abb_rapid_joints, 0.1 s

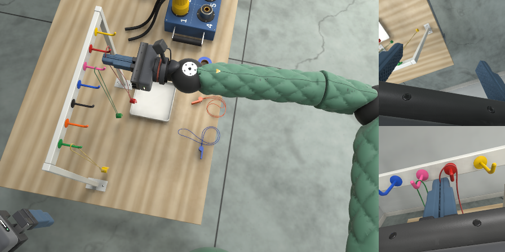R joints 76 65 -79 108 -7 -6 -90, 901 -289 1251, 81 59 1, 59 -81 0, 0. L joints 127 34 -95 105 -56 97 -108, 641 48 1462, 0 0 -100, 0 100 0, 110. Torso joints 761. Camera 528 -152 1926, 15 -24 -96, -69 -72 7
T_ROB_R: MoveAbsJ [76.3,64.9,-78.7,107.8,-6.9,-6.4,-89.5], vmax, fine, tool0;
T_ROB_R: g_MoveTo 0.0;
T_ROB_L: MoveAbsJ [127.4,33.6,-95.2,105.1,-56.2,96.9,-107.8], vmax, fine, tool0;
T_ROB_L: g_MoveTo 110.0;
Set_torso [761.1];

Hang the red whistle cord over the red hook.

T_ROB_R: MoveAbsJ [74.6,63.6,-77.5,106.6,-7.8,-6.5,-89.6], vmax, fine, tool0;
T_ROB_R: g_MoveTo 1.3;
